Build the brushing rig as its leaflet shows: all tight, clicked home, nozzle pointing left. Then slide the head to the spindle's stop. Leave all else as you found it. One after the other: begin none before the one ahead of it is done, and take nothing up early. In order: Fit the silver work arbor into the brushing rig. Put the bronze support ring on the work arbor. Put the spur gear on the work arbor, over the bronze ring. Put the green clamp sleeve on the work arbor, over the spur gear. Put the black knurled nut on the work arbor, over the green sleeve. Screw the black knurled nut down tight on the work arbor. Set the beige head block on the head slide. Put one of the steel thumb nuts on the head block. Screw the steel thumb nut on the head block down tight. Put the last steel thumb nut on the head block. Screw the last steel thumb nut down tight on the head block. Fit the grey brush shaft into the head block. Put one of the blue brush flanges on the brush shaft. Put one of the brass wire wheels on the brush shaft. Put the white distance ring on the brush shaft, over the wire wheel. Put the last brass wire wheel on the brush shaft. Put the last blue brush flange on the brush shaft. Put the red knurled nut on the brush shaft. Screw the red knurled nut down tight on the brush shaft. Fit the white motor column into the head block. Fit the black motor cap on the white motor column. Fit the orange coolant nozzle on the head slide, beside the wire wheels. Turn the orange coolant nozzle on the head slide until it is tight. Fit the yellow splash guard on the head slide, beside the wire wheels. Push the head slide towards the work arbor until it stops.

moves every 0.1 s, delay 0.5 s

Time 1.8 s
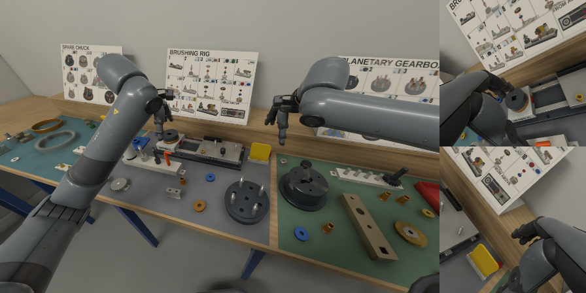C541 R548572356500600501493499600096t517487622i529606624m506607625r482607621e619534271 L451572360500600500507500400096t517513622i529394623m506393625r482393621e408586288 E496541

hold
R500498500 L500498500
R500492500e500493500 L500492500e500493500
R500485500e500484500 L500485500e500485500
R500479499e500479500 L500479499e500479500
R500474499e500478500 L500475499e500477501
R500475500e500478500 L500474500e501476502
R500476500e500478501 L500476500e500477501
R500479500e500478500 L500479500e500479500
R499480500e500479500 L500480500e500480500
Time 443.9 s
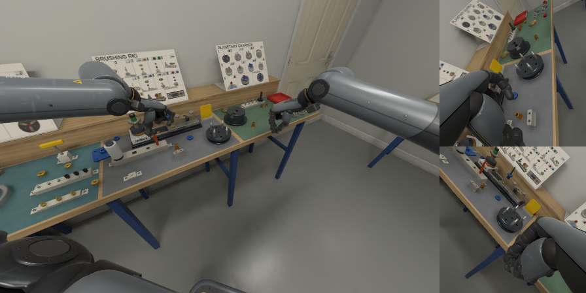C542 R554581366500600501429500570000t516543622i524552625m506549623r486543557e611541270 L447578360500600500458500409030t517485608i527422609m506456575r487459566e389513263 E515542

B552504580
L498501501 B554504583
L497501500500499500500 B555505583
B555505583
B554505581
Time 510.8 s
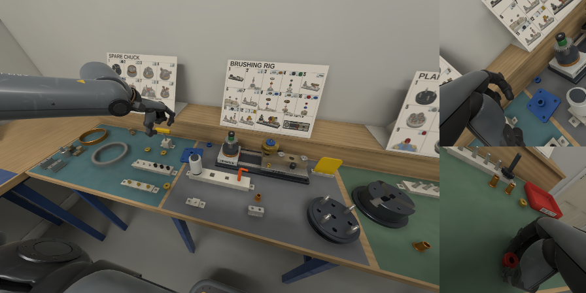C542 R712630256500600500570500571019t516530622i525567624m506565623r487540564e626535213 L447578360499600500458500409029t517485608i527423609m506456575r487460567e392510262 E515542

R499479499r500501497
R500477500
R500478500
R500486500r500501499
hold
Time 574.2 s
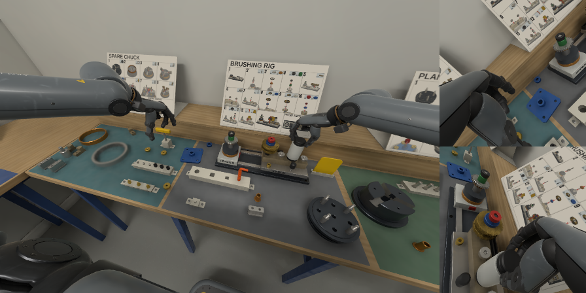C542 R579590361502600506442497581033t516521623i526572624m506570624r486543556e618529256 L447578360499600500458500409081t517506623i529397624m506421623r487460567e392510262 E515542

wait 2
Le496506501
Le489514502
Le487519503
Le489517503
Le491516503
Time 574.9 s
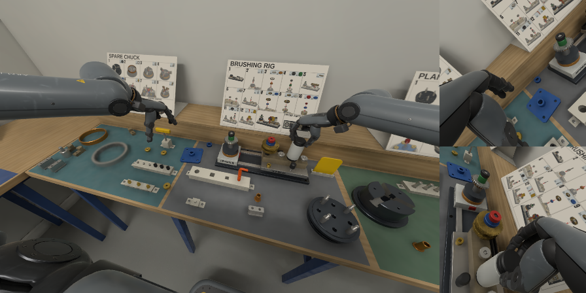C542 R579590361502600506441497581033t516521623i526572624m506570624r486543556e618529256 L447578360499600500458500409096t517513622i529394623m506393624r487460567e392510262 E515542

L500500500500499500500e492514503
Le493512502
hold
Le496509502
L500500501
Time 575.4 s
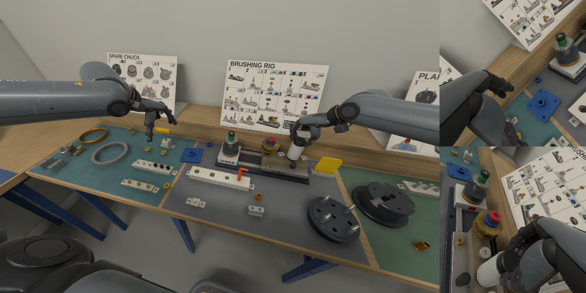C542 R579590361502600506442497581033t516521623i526572624m506570624r486543556e618529256 L447578360500600500458500409096t517513622i529394623m506393624r487460567e388516263 E515542

Le496509502
hold
Le497507501
hold
Le497507501
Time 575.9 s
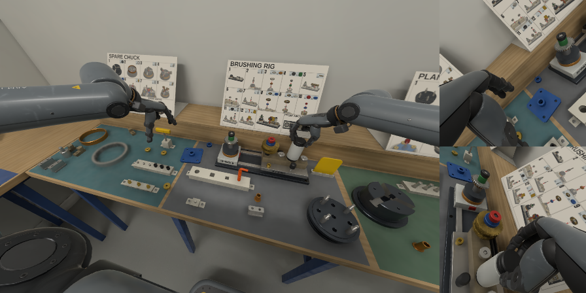C542 R579590361502600506441496581033t516521623i526572624m506570624r486543556e618529256 L447578360500600500459500409096t517513622i529394623m506393624r487460567e384522264 E515542

hold
Le498506501
hold
Le498506501
hold
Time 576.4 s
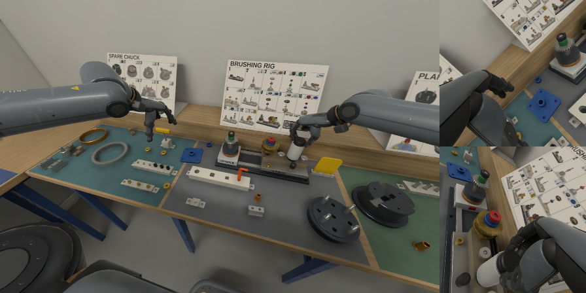C542 R579590361502600506441497581033t516521623i526572624m506570624r486543556e618529256 L447578360500600500458500409096t517513622i529394623m506393624r487460567e383526265 E515542

Le498507501
hold
Le499507502
Rt504523494i499487497m500489497 L504502502t500489502i500504501m500505500
R500502500t501504500i500498500m500498500 L516503507502499502500t500483502i499510501m500511500
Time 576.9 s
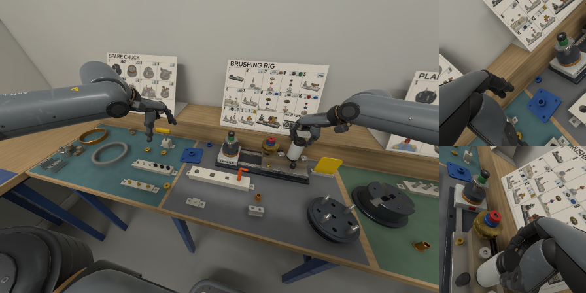C542 R579590361502600506441497581033t516521623i526572624m506570624r486543556e618529256 L447578360499600500459500409096t517513622i529394623m506393624r487460567e382529266 E515542

R500501500t500499500i500501500m500501500 L528508512503498505500t500483501i499511501m500513500
Rt500499500i500502500m500501500 L539509515505497508500t500488500i499512500m500513500
R501496500t500499500i500502500m500502500 L546511515505496509500t500489500i499512500m500512500
R501484500t500499500i500502500m500502500 L551511512505496508500t500486500i499512500m500512500
R503473495500502500500t500493500i501507500m500507500r500499503 L552511507505496507500t500490500i499512500m500512500e537480545
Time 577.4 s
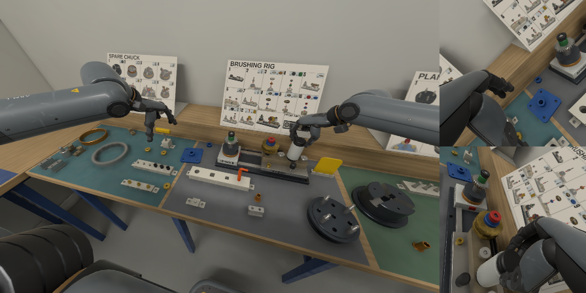C542 R579590361502600506441497581033t516521623i526572624m506570624r486543556e618529256 L448578361499600500459500409096t517511622i529395624m506394624r487460567e382532267 E515542

R510469484500507500500t501492500i501509500m500510500r500498506 L551510499506496507500t500489500i499512500m500512500e541482541
R519474473499512501500t501494500i501506500m500507500r500498507 L551509492506496507500t500498500i499512500m500512500e544485538
R526486464499516501500t501498500i500501500r500499506 L551509485505497507500t500498500i500505500m500505500e547488534
R529497460499518501500r500499504 L549510480504497508500t500498500i500504500m500504500e551490530
R530501459499518501500r500500503 L546511475504496509500t500497500e553491526
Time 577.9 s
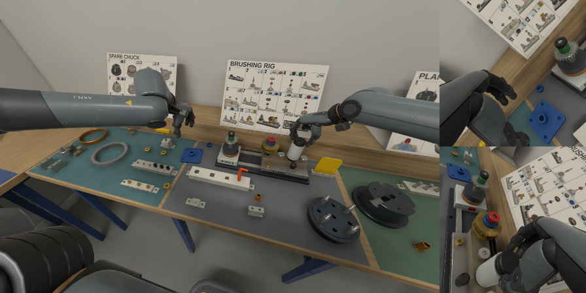C542 R579588361502600505441497581039t516518624i526575625m506573625r486543556e618529255 L468583368486599507464501407056t517487624i527415625m506415624r487460567e393522287 E515542

R530500459498518501500r500500502 L542511469504496508500i500503500e554492521
R529500458498519501500 L537511464504497508500t500499500i500501500e554494515
R528501459498518501500 L532512461504497509500t500499500e556496511
R528501460498518500500 L529513458505496510500e561498507
R525501465498516500500 L524513461505495511500e561496500
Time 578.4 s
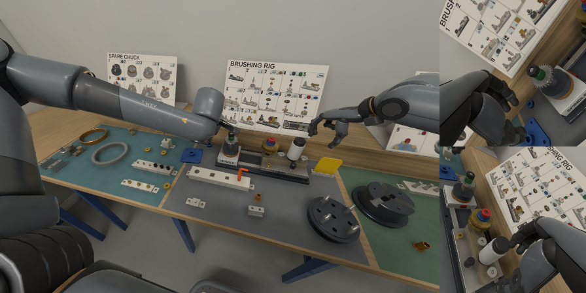C542 R589578347502600504462497592054t517511624i527582625m506582625r487540565e623525237 L494589364471595514470505405035t517479624i526428625m506428624r487460567e417514307 E515542

R520501473499512501500 L518511469503496509500e550498496
R513500482499508500500 L512507479502497506500
R505500492 L505503490
hold
hold
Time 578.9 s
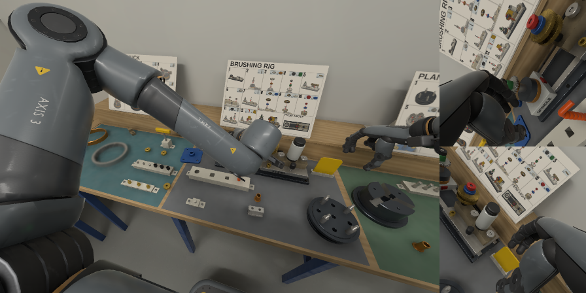C542 R605578325501600501495499600054t517511624i527581625m506582625r487540567e623528211 L513595345455587519476508403030t517477624i526430625m506430624r487460567e448511315 E515542

hold
L505509507
L508519512
L507527513
L505530509
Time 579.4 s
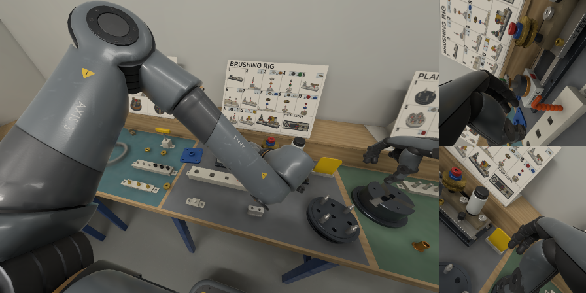C542 R611578316501600501508499600054t517511624i527581625m506582625r487540567e621529202 L519598335446582520480510403030t517477624i526430625m506430624r487460567e463511314 E515542

L502529505e512516504
L501525501e510513503
L500520499e508511502
L500514499t500497500i500503500m500502500
L499508500t500495500i499505500m500505500
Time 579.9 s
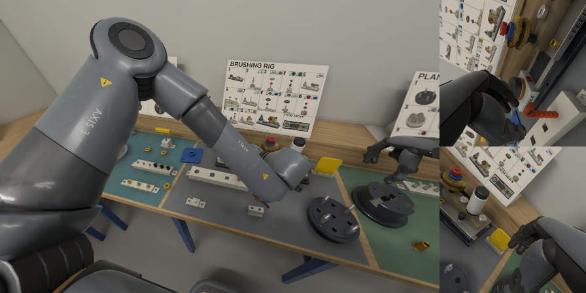C542 R611578316501600500508500600054t517511624i527581625m506582625r487540567e621529202 L521605339446582519480510403030t517477624i526430625m506430624r487460567e466516316 E515542

Lt500495500i499505500
Lt500495500i499506500m500505500
Lt500495500i499506500m500505500
Lt500496500i499506500m500505500
Lt500495500i499506500m500505500
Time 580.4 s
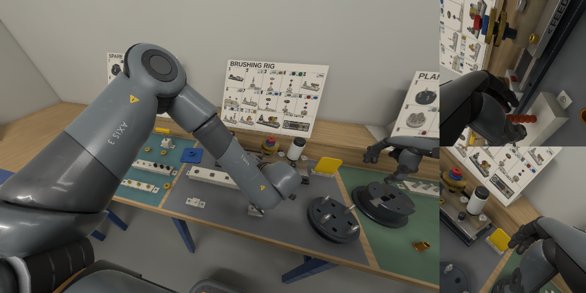C542 R611578316501600500508500600054t517511624i527581625m506582625r487540567e621529202 L522617340446582520480510403029t517476624i526431625m506430624r487460567e471523318 E515542

Lt500495500i499506500m500505500
Lt500500499i499506500m500505500
Lt500493498i500504499m500503499
Lt502479492i499509495m500509495r500500497
Lt504466485i499514493m500513492
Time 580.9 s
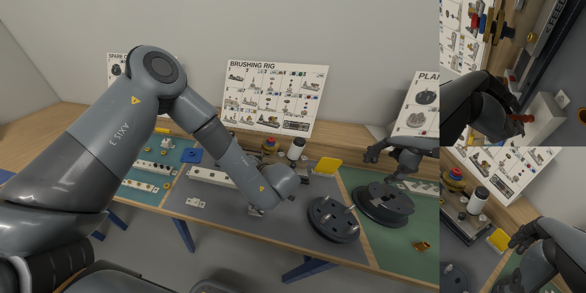C542 R611578316501600500508500600054t517511624i527581625m506582625r487540567e621529202 L522618340446582520480510403013t517469624i525440625m506438625r487460567e471523318 E515542

L500500500t503473489i499511495m500511494r500500497
Lm500512494r500500497
Lt503476490r500500497
Lr500500497
L500499500
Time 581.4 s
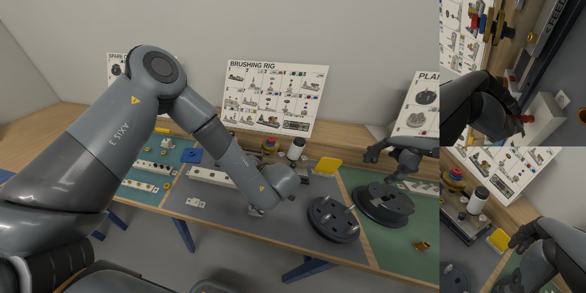C542 R611578316501600500508500600054t517511624i527581625m506582625r487540567e621529202 L522618340446582520480510403007t517467624i524446625m506442625r487460567e471523318 E515542

L500495500m500513493r500500497
L499489500
L499484500
L500480500t504476490r500499498
L500477500
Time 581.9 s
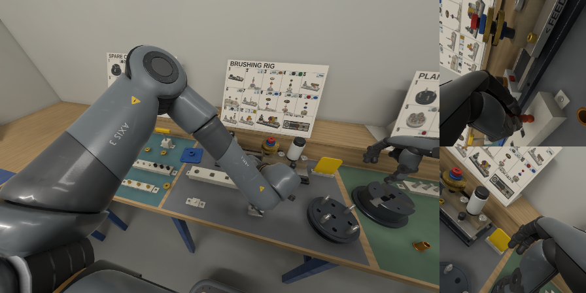C542 R611578316501600500508500600054t517511624i527581625m506582625r487540567e621529202 L522618340446582520480510403004t517464623i524446624m506441625r487460561e471523318 E515542

L500477500
L500486500r500498499
hold
hold
hold
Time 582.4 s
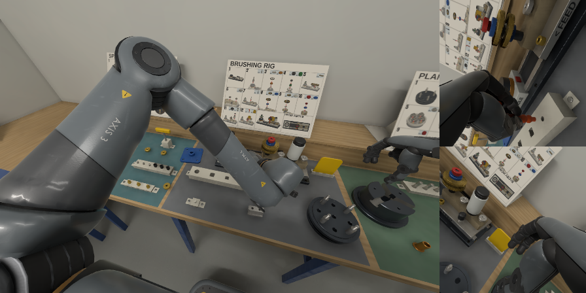C542 R611578316501600500508500600054t517511624i527581625m506582625r487540567e621529202 L522612340446582520480510403003t517464623i524447624m506442624r487459558e469519317 E515542

L506490502
L512482504500502500500e503491495
L514483504499512500500e494488495
L512490503497523500500e482490498
L510494503497529500500t502475489m500513493e473492501
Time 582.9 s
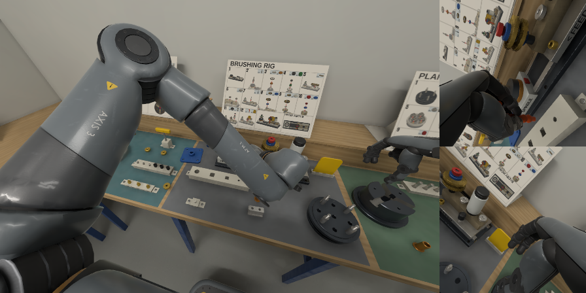C542 R611578316501600500508500600054t517511624i527581625m506582625r487540567e621529202 L522605340446582520480510403003t518464623i524447624m506442624r486457556e467516316 E515542

L510495504497530499500t503471487i499512495m500515492e471493501
L511495504497530499500t503468485i499513494m500517491e471496501
L514495505496531499500t504467483i499514493e470499501
L515495506496531500500m500518490e471502501
L516495506497530499500e474503501
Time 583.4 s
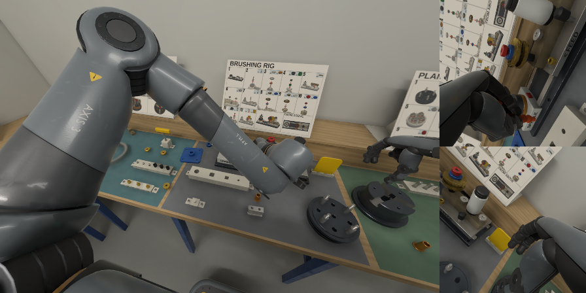C542 R611578316501600500508500600054t517511624i527581625m506582625r487540567e621529202 L527599342450582527463508407003t518464623i524447624m506442624r486457556e464512315 E515542

L516496507497530499500
L515497507496530499500
L514497508496530499500
L513498507496530499500e490500498
L512500506496531499500t503469484e500492495
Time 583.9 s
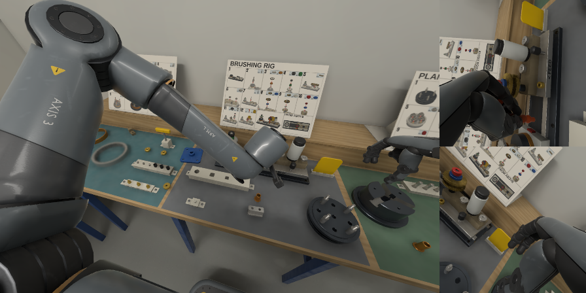C542 R611578316501600500508500600054t517511624i527581625m506582625r487540567e621529202 L536596345473585546416503446002t518463623i524447624m506442624r486457556e449511315 E515542

L511502506496530499500
L513505507497525499500
L515510508498520499500
L512517506499511499500
L506521503499504500500
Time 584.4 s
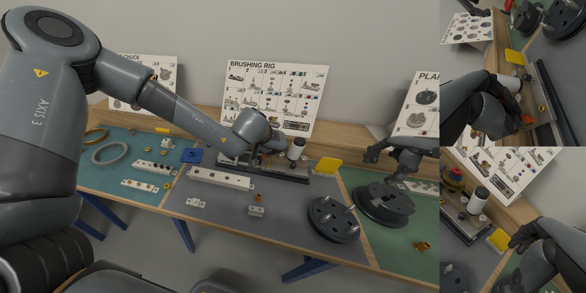C542 R611578316501600500508500600054t517511624i527581625m506582625r487540567e621529202 L545595349500588548400501498001t518462623i524447624m506442624r486457556e441512315 E515542

L501514502
L499504501t501475489i499510496m500516492
L500500499t501478491i499508497m500514493
hold
hold
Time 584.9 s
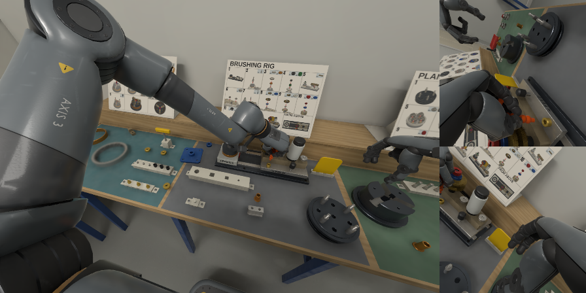C542 R611578316501600500508500600054t517511624i527581625m506582625r487540567e621529202 L551599352517589541406503533001t518462623i524448624m506442624r486457556e451508313 E515542

hold
L501507504497500500500
L503513506495500501500
L503514506496500501500
L502511505497499501500
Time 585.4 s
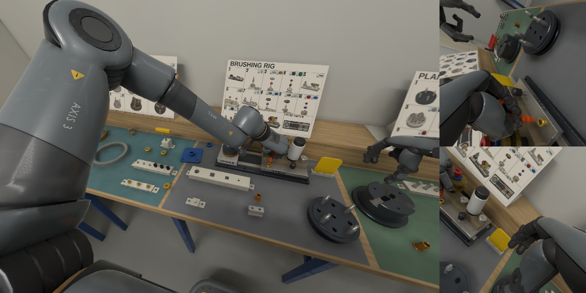C542 R611578316501600500508500600054t517511624i527581625m506582625r487540567e621529202 L552603352517590541406503534002t517463623i524448624m506442624r486457556e452511315 E515542

L500509502
L500508501
Lt501474488i499509496m500516491
Lt502471486i499511495m500518490
Lt503468484i499512494m500519489
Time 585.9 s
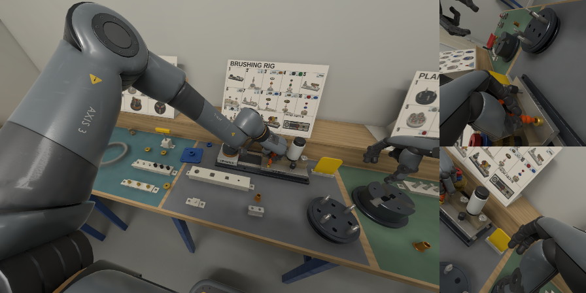C542 R611578316501600500508500600054t517511624i527581625m506582625r487540567e621529202 L553608354516592536406504533002t517463623i524448624m506442624r486457556e458511315 E515542

hold
L499505500
L499507500
L499509501
L499511501
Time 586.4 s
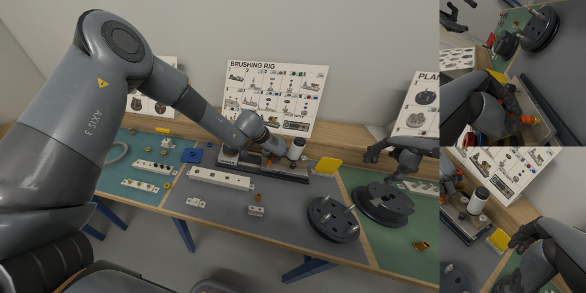C542 R611578316501600500508500600054t517511624i527581625m506582625r487540567e621529202 L553610354516592535406504533002t517463623i524448624m506441624r486457556e459513316 E515542

L499513501
hold
hold
hold
L499506501499503501500
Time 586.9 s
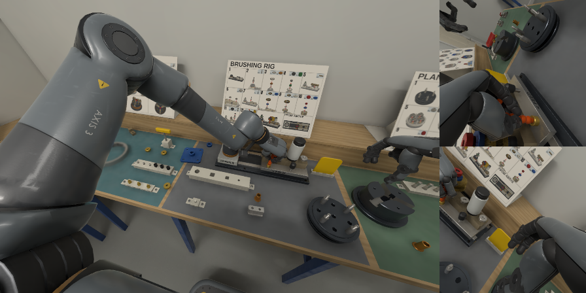C542 R611578316501600500508500600054t517511624i527581625m506582625r487540567e621529202 L554610354516592535406504533001t516462623i524448623m506441624r486457556e459514317 E515542

L499502501499505501500m500520488
L500501501500509500500
L500501501500512500500
L499501501500514500500
L500501501500514500500
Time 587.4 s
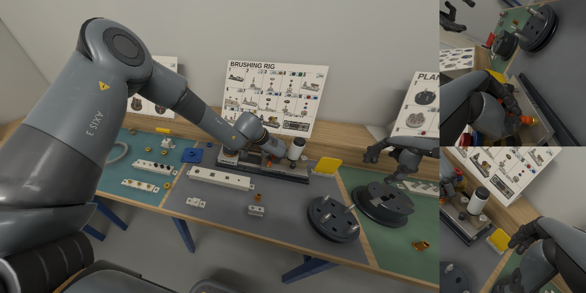C542 R611578316501600500508500600054t517511624i527581625m506582625r487540567e621529203 L554611354517592535406504533001t516462623i524448623m506441624r486457556e458515318 E515542

L500501501500514500500e507507503
L500501501500514500500e503510505
L500501501500514500500e501513507
L500501501500513500500t502476489i499509496m500516491e500514507
L501501501500509500500t501492498i500503499m500506498
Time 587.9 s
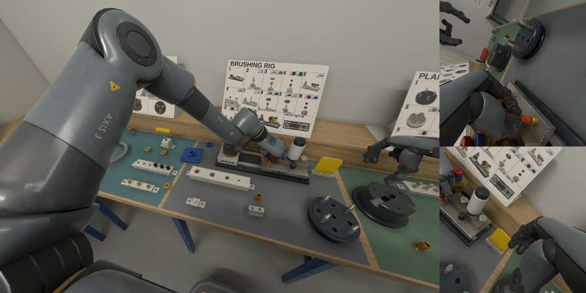C542 R611578316501600500508500600054t517511624i527581625m506582625r487540567e621529202 L553611354523592531414504551001t517462623i524448623m506441624r486457556e464512315 E515542

Lt500501500i500499500m500499500e498507504
Lt500501500i500498500m500499500
Lt499501499i500498500m500498499e495505503
Lt500502499i500497500m500498499
L500499500t500505500i501491501m500495500r500501502
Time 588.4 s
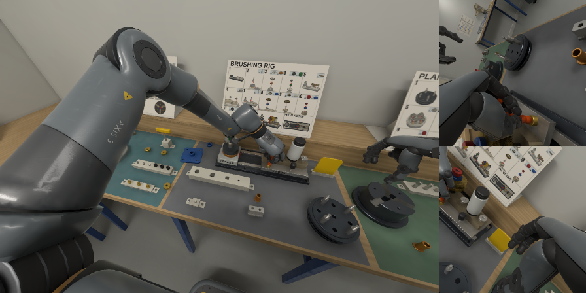C542 R611578316501600500508500600054t517511624i527581625m506582625r487540567e621529202 L553611354529592525428504570002t517462623i524448623m506441624r486457556e465517317 E515542

L497490497t500510501i501485501m500491501r500501505e491495499
L494479494t499511501i501488501m500494501r500501505e484489498
L491472492t499506501m500498500r500501505e479487497
L488471492499498500500t500502500m500500499r500501505e476488496
L485476492498490500500t500505500i501494500m500494500r500501504e469488495
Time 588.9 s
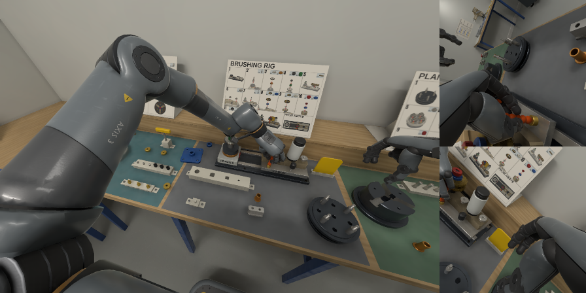C542 R611578316501600500508500600054t517511624i527581625m506582625r487540567e621529202 L553611354530592524429504571007t517465622i524446623m506438624r486457556e464519318 E515542

L483481491498480500500t500506500i501493500r500501503e467483491
L481484490498473501500e469478485
L479486490497471501500r500500501e474476481
L481489491497473500500r500500501e481477481
L485492493498478500500e488481483
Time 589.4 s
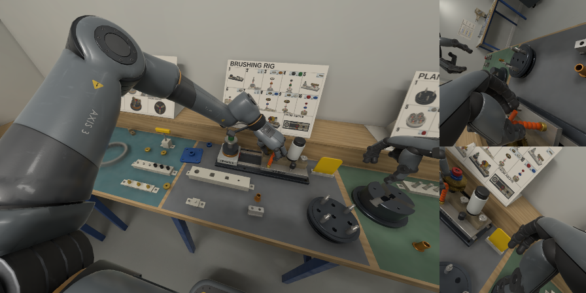C542 R611578316501600500508500600054t517511624i527581625m506582625r487540567e621529202 L548599351529592525427504568028t517476623i525431625m506431624r487459564e455514317 E515542

L491496497499487501500e494489489
Le499496496
L500500501
hold
L501500499501499500500t500497500i500502500m500503500
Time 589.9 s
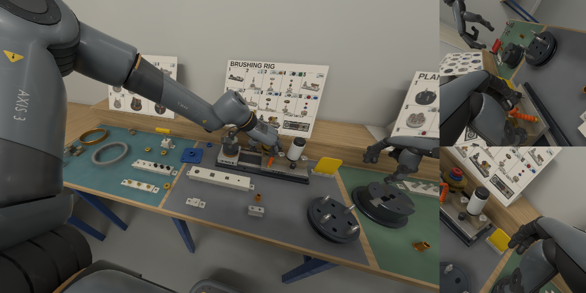C542 R611578316501600500508500600054t517511624i527581625m506582625r487540567e621529202 L538592346515594531404506527040t516482624i526425625m506425625r487460567e440504309 E515542

L509504497506494499500t500495500i500505500m500505500
L517509496512488499500t500495500m500505500
L524513494517483499500t500495500i500505500m500504500
L529515493521479499500i500501500
L531516492522478498500t501489498i500505499m500506498r500500498
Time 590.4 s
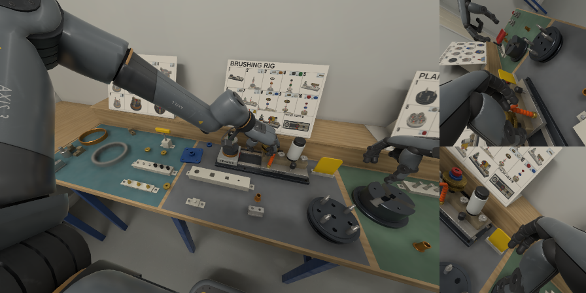C542 R611578316501600500508500600054t517511624i527581625m506582625r487540567e621529202 L536591346511594532402505519040t516482624i526425625m506425625r487460567e438501306 E515542

L530516493521479498500t500499500i500501500m500502500r500500499
L525516497518482498500m500499500r500500501e563512497
L517517502514487499500r500500501e550515496
L507519508508493499500e528517502
L499521512
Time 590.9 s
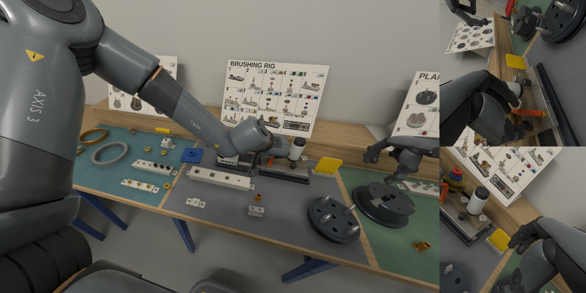C542 R611578316501600500508500600054t517511624i527581625m506582625r487540567e621529202 L547597345500582558400506492027t517475624i526431625m506432625r487460567e448503310 E515542

L496519515
L496518515
L498514513
L499511511
L499507507
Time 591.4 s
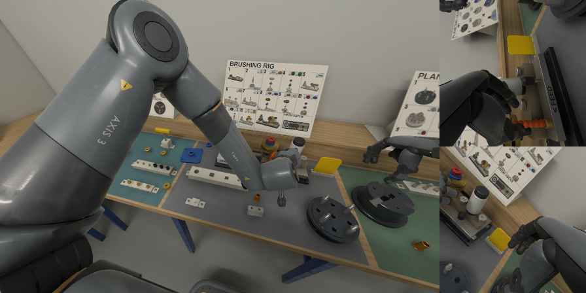C542 R611578316501600500508500600054t517511624i527581625m506582625r487540567e621529202 L556604346486566574405512471026t516474624i525432624m506432624r487460567e474511311 E515542

hold
hold
hold
Lt500497500i500502500m500502500
Lt500494500i500504500m500505500e496502502
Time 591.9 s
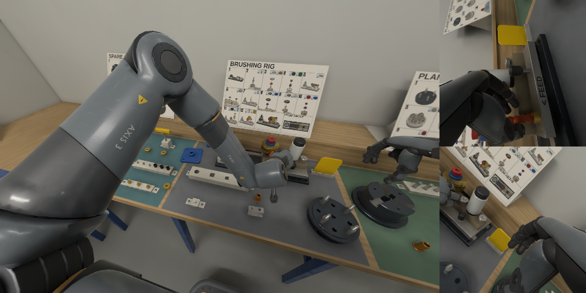C542 R611579316501600500508500600054t517511624i527581625m506582625r487540567e621529202 L555613353486566574405512471026t516474624i525432624m506432624r487460567e475518315 E515542

Li500504500e494505504
Lt500495500i500505500m500505500e494506505
Lt500496500i500505500m500505500
L500499501t500501500i500505500m500505500
Li500505500m500505500
Li500505500m500505500
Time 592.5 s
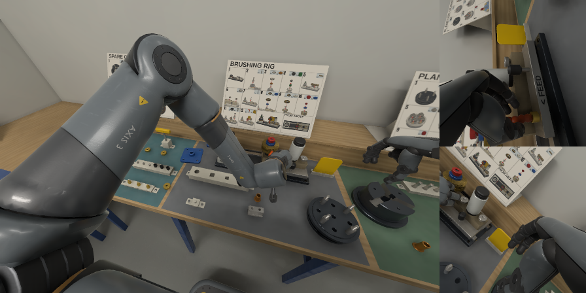C542 R611578316501600500508500600054t517511624i527581625m506582625r487540567e621529202 L555614354486566574405513471022t516472624i525434625m506434624r487460567e474519315 E515542

Li500505500m500500499
Li500505500m500499500
Lt500498500i500502500m500501500
Lt501486497i500505498m500508498r500500499
L499500500500501500500t503476492i499509495m500513494r500500497
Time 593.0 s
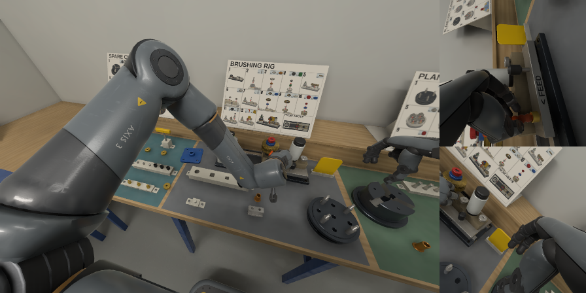C542 R611578316501600500508500600054t517511624i527581625m506582625r487540567e621529202 L555614354486566574405513471012t517470624i525441625m506441625r487460567e473521317 E515542

L499500500500507500500
L498500500500513500500t503476491i499509496m500514493r500500497
L498500500500516500500t503475491m500515493r500500497e474506509
L498500501500516500500t503472489i499508497m500517492e467513512
L498500501500516499500t504470487i499510496m500518491r500500497
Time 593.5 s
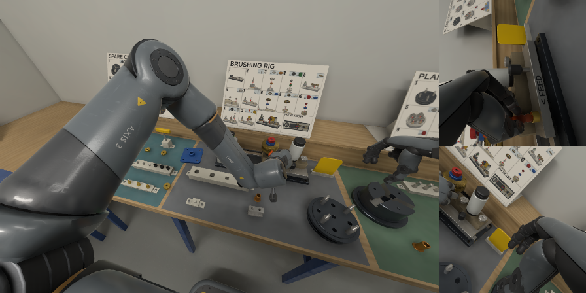C542 R611578316501600500508500600054t517511624i527581625m506582625r487540567e621529202 L555613354486566574405513471008t517469624i524447624m506442625r487460566e473521316 E515542

L499500502500517499500t503470486m500518489
L499501502500517500500r500499497
L499500502500517500500m500518489
L500500502500517499500
L500500502500517499500r500499498
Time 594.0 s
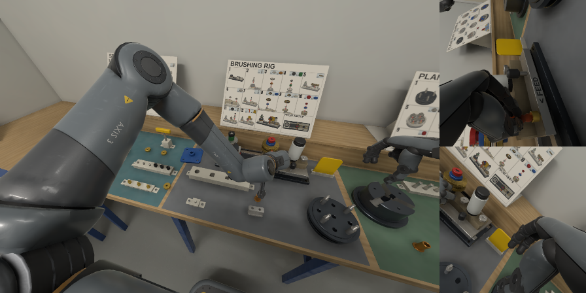C542 R611578316501600500508500600054t517511624i527581625m506582625r487540567e621529202 L554613353500566575401512489003t517466623i524450623m506443625r487459562e462523320 E515542

L500500502500517499500
L501500502500517499500
L500500502500517500500
L500500503500517500500
L499500504500516499500i499508497m500519489
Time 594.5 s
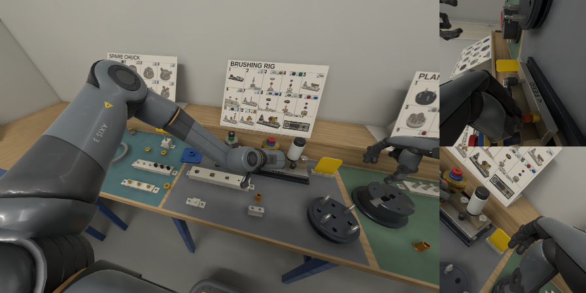C542 R611578316501600500508500600054t517511624i527581625m506582625r487540567e621529202 L554614353522566572402512519002t517466623i524450623m506443625r487458558e447530323 E515542

L498500504501516499500
L499500504501516499500e496543490
L500500504500516499500
L501500504500517499500
L501500504500516499500
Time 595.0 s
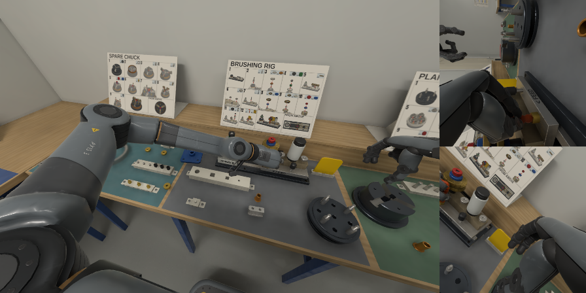C542 R611578316501600500508500600054t517511624i527581625m506582625r487540567e621529202 L554614353544567560414512550002t516466623i524451623m506443626r486457556e431554323 E515542

L502500503500509499500t503471487i499508495m500520487
hold
hold
hold
L500501499
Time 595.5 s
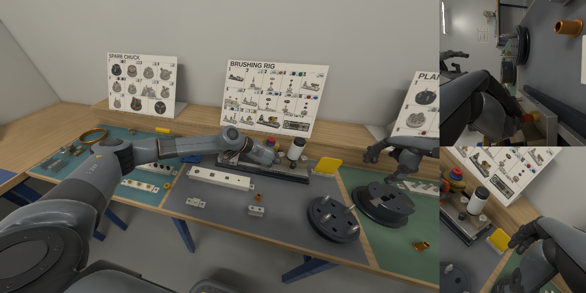C542 R611578316501600500508500600054t517511624i527581625m506582625r487540567e621529202 L552614354560566545433512573002t517465623i524451624m506443626r486457556e429573319 E515542

L498502497
L499505497500501500500
L500508498
L501508498
Li499508497
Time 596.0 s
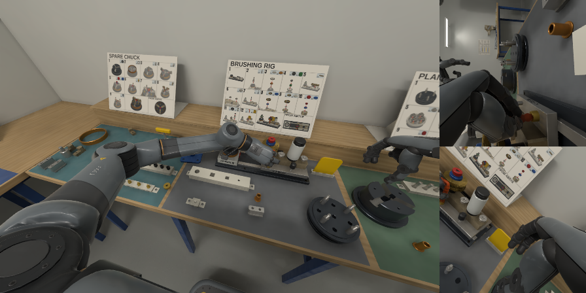C542 R611578316501600500508500600054t517511624i527581625m506582625r487540567e621529202 L552614354564566540439512578002t517465623i524450623m506443626r486457556e431575319 E515542

hold
hold
L502506500t502485495i500503498m500511494
L502504500t501500500i500499500m500501500
L502503499t500501500m500499500
